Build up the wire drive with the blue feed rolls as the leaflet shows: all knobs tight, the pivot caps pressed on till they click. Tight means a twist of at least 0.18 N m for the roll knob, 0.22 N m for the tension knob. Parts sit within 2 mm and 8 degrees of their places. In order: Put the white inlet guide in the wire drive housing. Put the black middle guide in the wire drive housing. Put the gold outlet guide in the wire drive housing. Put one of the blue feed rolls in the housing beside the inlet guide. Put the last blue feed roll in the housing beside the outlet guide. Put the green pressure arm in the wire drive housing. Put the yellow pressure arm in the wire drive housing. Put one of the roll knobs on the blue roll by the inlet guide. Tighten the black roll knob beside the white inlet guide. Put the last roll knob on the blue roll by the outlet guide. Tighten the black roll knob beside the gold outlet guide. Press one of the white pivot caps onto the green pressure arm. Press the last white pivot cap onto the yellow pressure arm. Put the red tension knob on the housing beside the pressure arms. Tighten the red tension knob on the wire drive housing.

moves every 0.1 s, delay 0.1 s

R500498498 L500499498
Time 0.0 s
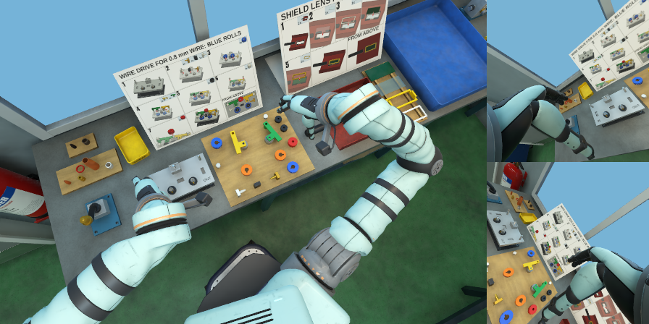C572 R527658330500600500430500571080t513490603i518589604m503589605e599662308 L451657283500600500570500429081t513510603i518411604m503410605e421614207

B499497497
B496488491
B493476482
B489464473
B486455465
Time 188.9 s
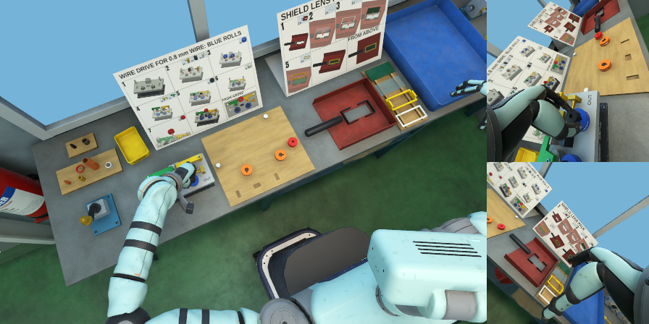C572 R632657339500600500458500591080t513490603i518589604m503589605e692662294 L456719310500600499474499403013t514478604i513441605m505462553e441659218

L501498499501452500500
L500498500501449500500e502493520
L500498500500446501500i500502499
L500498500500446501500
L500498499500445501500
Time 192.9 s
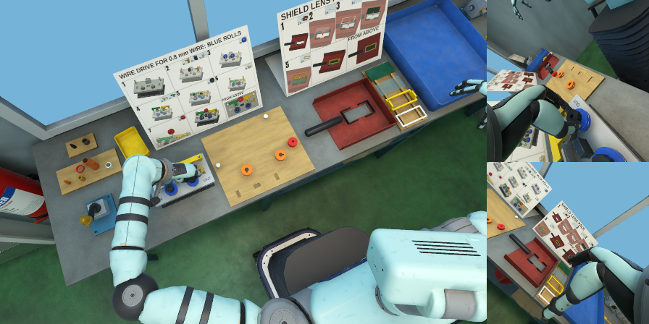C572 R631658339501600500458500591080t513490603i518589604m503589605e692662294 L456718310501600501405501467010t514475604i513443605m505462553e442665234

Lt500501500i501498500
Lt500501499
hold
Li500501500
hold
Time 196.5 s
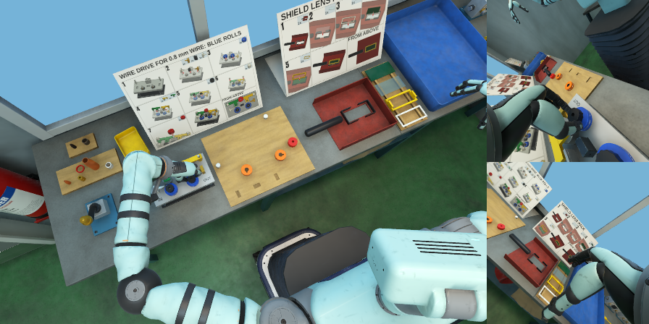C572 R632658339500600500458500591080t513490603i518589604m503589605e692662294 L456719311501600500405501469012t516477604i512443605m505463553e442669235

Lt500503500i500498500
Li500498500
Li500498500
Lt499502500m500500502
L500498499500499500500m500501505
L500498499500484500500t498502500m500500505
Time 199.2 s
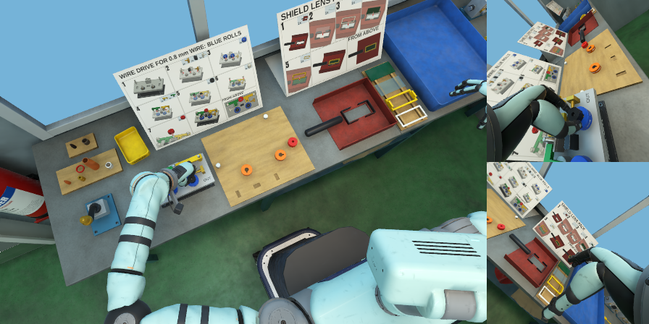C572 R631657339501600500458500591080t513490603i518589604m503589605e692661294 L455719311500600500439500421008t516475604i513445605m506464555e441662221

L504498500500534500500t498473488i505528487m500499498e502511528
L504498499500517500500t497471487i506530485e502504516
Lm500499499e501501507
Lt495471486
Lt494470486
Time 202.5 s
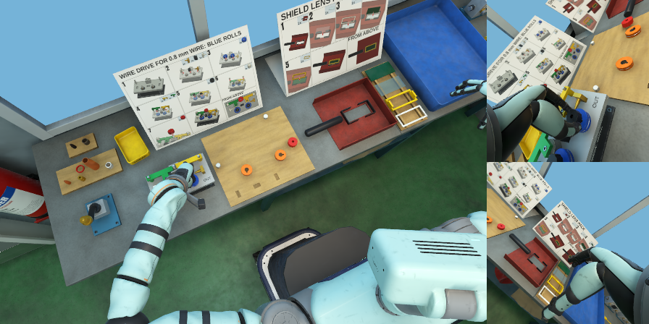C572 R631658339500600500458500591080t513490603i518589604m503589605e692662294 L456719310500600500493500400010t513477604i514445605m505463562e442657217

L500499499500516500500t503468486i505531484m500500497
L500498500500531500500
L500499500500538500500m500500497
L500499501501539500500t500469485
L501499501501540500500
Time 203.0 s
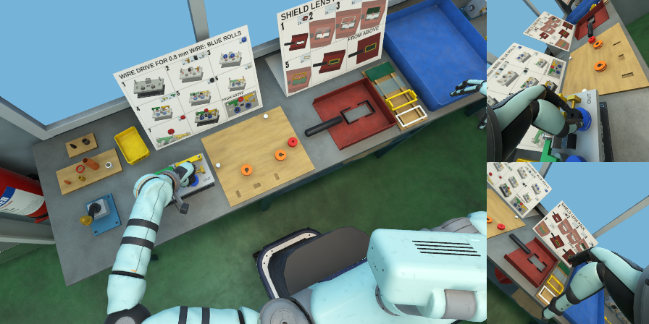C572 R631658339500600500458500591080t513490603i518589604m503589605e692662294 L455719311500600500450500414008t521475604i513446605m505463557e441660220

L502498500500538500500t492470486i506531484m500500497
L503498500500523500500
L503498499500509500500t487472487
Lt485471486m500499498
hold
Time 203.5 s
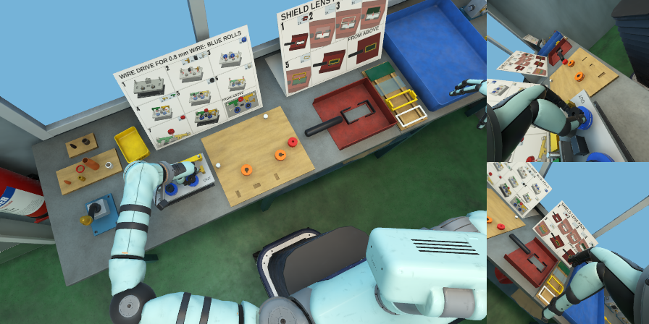C572 R631658339501600500458500591080t513490603i518589604m503589605e692662294 L455719312501600501418501442006t527474603i513447605m505463554e441666228

Lt484471486i506531483
hold
Lt483471486
L501498498
Lt488476490i505525488
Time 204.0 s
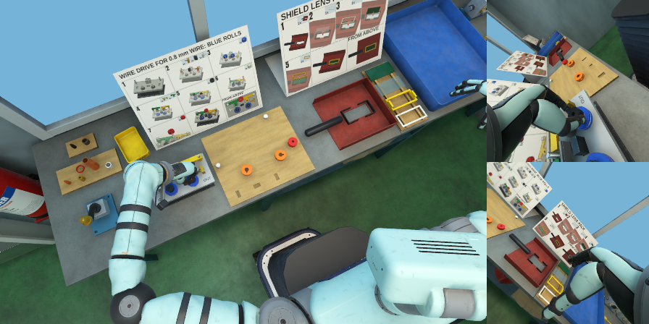C572 R631658339501600500458500591080t513490603i518589604m503589605e692662294 L455719312501600501418501442007t526474603i513447605m505462553e441666228

Lt496492498i502509497
L500498498t500501500i500499500
Li500499500
Lt499502500i500499500
L501499498t498503500i500499500
Lt496507501i500495500m500500501
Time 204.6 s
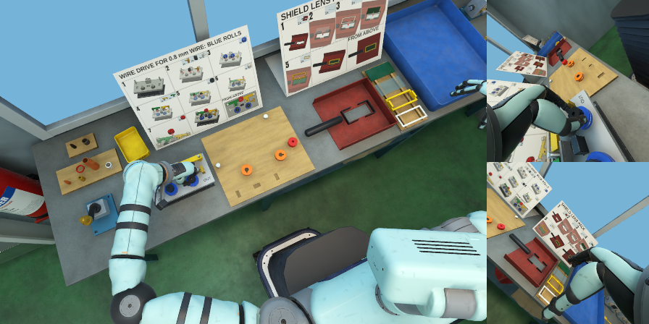C572 R631658339500600500458500591080t513490603i518589604m503589605e692662294 L455719311501600500418501443010t527476603i512444605m505462553e441666228

Lt491509501i501493500m500501505
Lt490506501m500502506
Lt491503500i500498500m500501506
L500496499t494500500m500500505
L501485499
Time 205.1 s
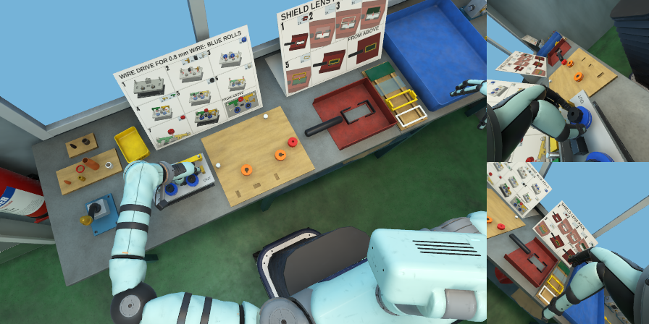C572 R631658339500600500458500591080t513490603i518589604m503589605e692662294 L455719311500600500418500443021t517484604i513437605m505464559e441666228

L503473502500499500500t498500500i500501500
L515471514500496500500m500500501e504486511
L528476527500493500500
L537485537500491500500
L542494542500490500500t499498500i500502500
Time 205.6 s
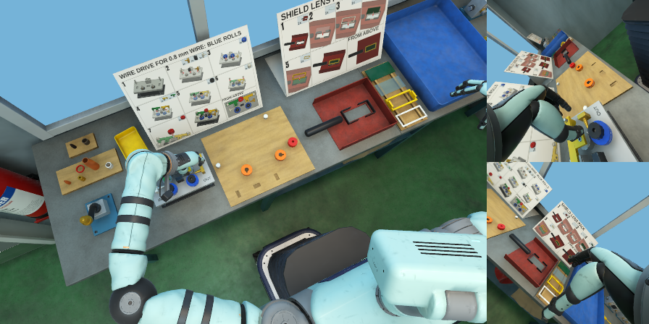C572 R631657339501600500458500591080t513490603i518589604m503589605e692661294 L459709316500600500420500440020t513484604i513438605m505464562e443661233

L544498544501490500500t499496500i500505500
L545498544501489500500e519495542
L544498543501489500500t500496500i500504500e523493542
L544498543501489500500t500498500e528494544
L544498544501489500500t501488497i501513496m500500499e533495544
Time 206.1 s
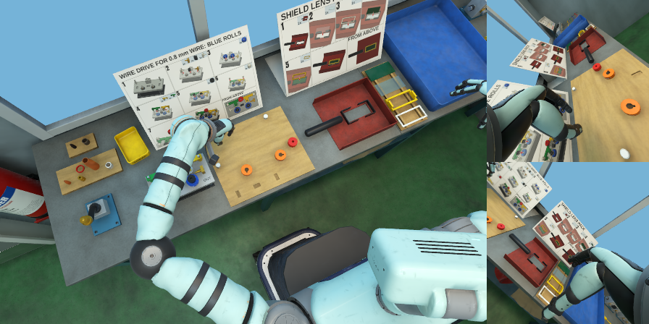C572 R631658339501600500458500591080t513490603i518589604m503589605e692661294 L485707342501600499435500424014t512480604i513442605m505464562e452658255

L544498544502489500500t501500500i500501500m500500501e537495542
L543500544502489501500t501490497i502510497m500500499
L541503542501489501500t499504502i499494502m500500501
L536514536501491500500t499503501
L528528527502493500500
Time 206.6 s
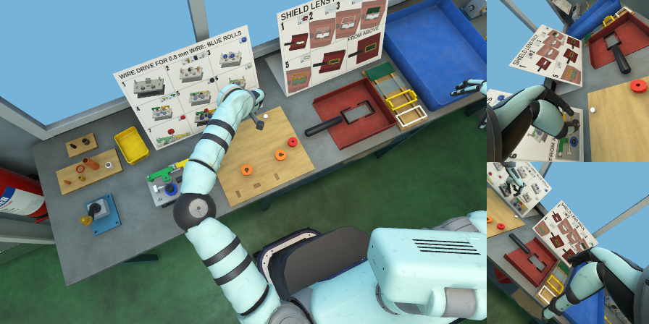C572 R632658339500600500458500591080t513490603i518589604m503589605e692662294 L508707366500600499451499413002t513472603i514450604m505464562e473657278

L516538516502495500500
L507541506
L501536501e507520505
L500527499
L500514498
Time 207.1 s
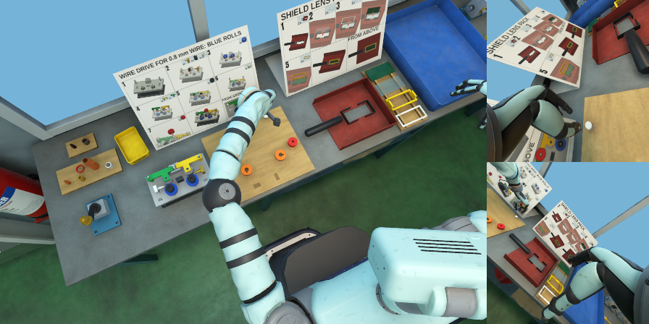C572 R632658339500600500458500591080t513490603i518589604m503589605e692662294 L517726375501600499458500409010t512477604i513444605m505464563e484668286

hold
hold
hold
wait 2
L499499498
L498498498
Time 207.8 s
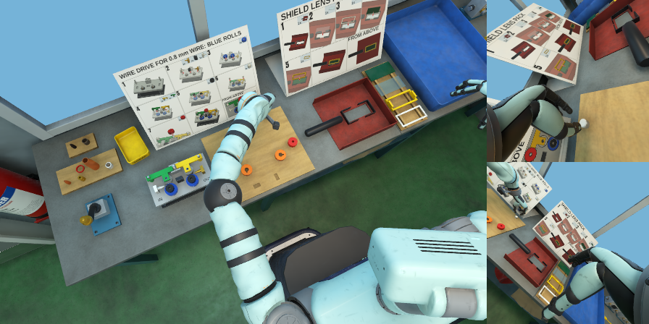C572 R632658339500600500458500591080t513490603i518589604m503589605e692662294 L517730375501600500458500409010t512477604i513444605m505464563e484670286

hold
hold
hold
L500508498
L501517497
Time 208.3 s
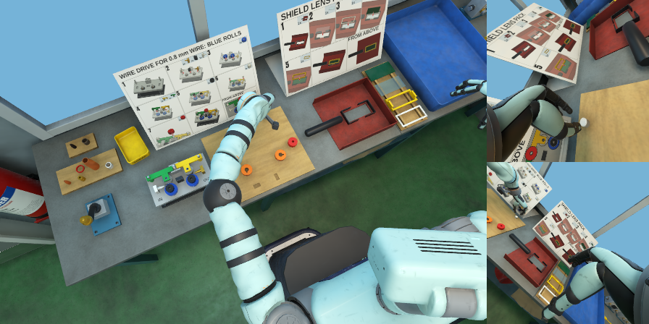C572 R632658339500600500458500591080t513490603i518589604m503589605e692662294 L516731375501600500458500409010t512477604i513444605m505464563e484670286

L500518497500500501500
L499515498
L500508499
L500502498
hold
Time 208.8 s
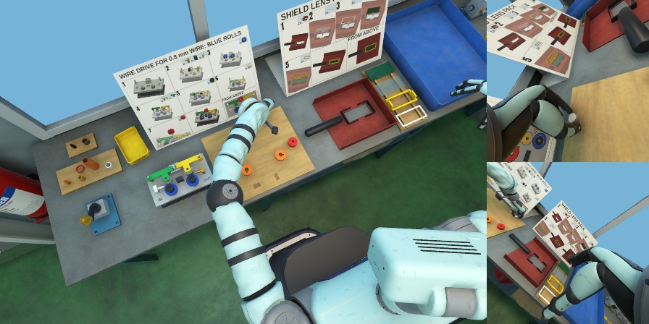C572 R632658339500600500458500591080t513490603i518589604m503589605e692662294 L517739375500600500458500409010t512477604i513444605m505464563e485675287

Lt500498500i500503500
L500498498t500496500i500506500
hold
Lt500497501i501506500
Lt500501500i500502499
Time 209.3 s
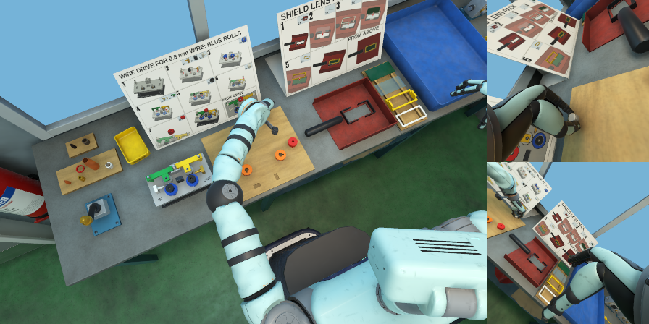C572 R632658339500600500458500591080t513490603i518589604m503589605e692662294 L517739375500600500458500409006t512474604i513448606m505464563e485675286

Lt501497499i501505498m500500499
Lt501492497i501508497m500500497
Li501507498
Lt501492498m500500497
Lm500500497
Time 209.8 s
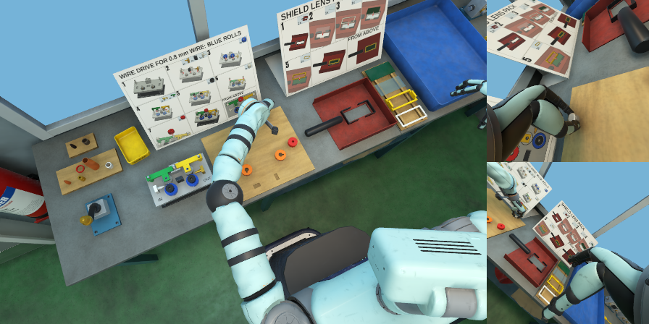C572 R632658339500600500458500591080t513490603i518589604m503589605e692662294 L517739375500600500458500409004t513473604i513450605m505464560e485675286

Li501507498
Lm500500497
hold
L500496498
L500487498m500500498
L499476498
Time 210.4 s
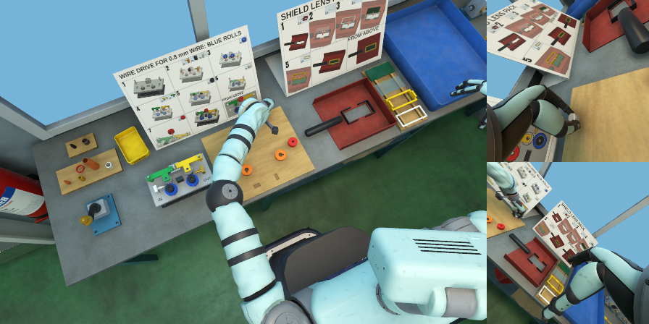C572 R632658339500600500458500591080t513490603i518589604m503589605e692662294 L517738375500600500458500409004t513473604i513450605m506463556e485675286

L499465498
L499458498m500499498e499476498
L496456496500499500500
L491456493500497500500
L481460486500495500500
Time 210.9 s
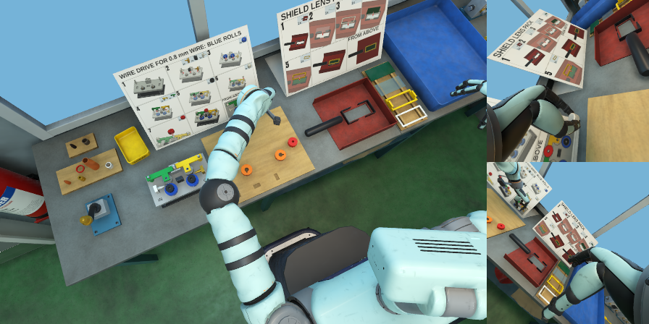C572 R632658339500600500458500591080t513490603i518589604m503589605e692662294 L515718374499600500459500409004t513473604i513450605m506462553e483664285

L470468478500493499500
L461480472500490499500e470476473
L455491468499488500500e471478470
L452496467499487500500
L452498467499488500500
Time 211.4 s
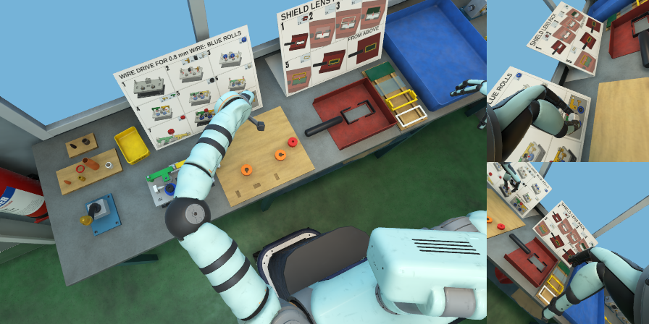C572 R632657339500600500458500591080t513490603i518589604m503589605e692662294 L496706361500600501476501403004t513473604i513450605m506462553e469649272

L452500466499488500500
L452500466499487500500
L451500466499487500500e481493466
L451500466500487500500e483495466
L452500466500487500500e485497466
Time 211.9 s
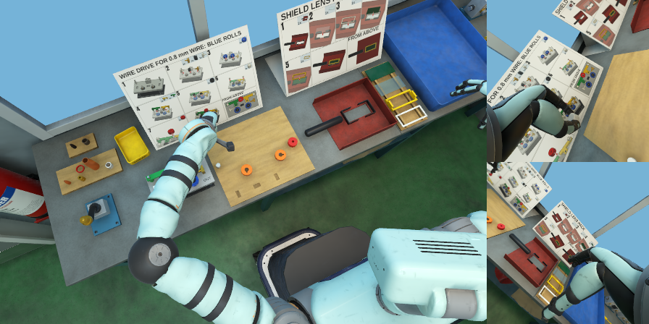C572 R632658339500600500458500591080t513490603i518589604m503589605e692662294 L470706343500600501499501400004t513473604i513450605m506462553e455644252

L452500466499487500500e487500469
L452499467499488500500e488502468
L452499467499488500500e490503470
L453499467499487500500e492503471
L453500467500487500500e494503472
